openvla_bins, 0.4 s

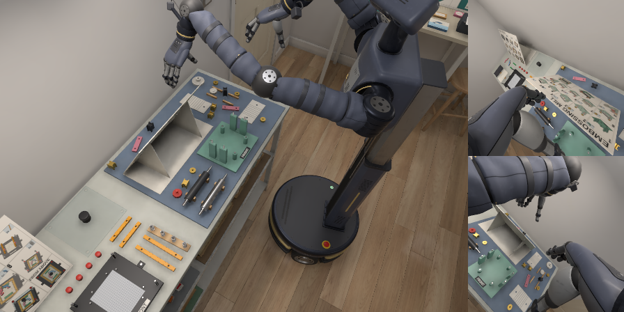R 107 -387 1100, -3 57 82, -97 -23 12, 96, tips 15 -12 123, 21 106 124, 4 106 125, -13 107 122, -28 104 102. L -182 -297 1131, 16 42 90, 74 -65 17, 96, tips 15 12 123, 21 -106 124, 4 -106 125, -13 -107 122, -28 -104 102. Base. Camera 1194, 4 -57 -82

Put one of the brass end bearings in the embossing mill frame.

128 128 128 128 128 128 255 128 128 128 128 128 128 128 128 128 128 128 128 128 128 128 133 131 130 125 135 145 212 128 118 129 128 139 129 128 138 128 128 138 128 128 136 132 128 128 128
